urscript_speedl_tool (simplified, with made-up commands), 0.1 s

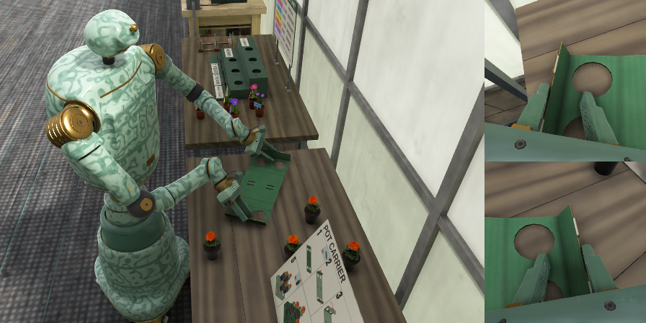R 19 1092 1034, 60 66 -45, -30 -34 -89, 42. L 133 1092 1385, 76 65 1, -28 34 -90, 40. Base. Camera 1919, 0 63 77, 100 -1 0

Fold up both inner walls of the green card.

right: speedl(in_tool([0.009, -0.048, -0.012, -0.27, 0.04, -0.23]), a=5)
right: rq_move(174)
left: speedl(in_tool([0.015, 0.042, -0.018, 0.19, -0.01, 0.21]), a=5)
left: rq_move(174)
set_base([0.000, 0.000, 0.00])
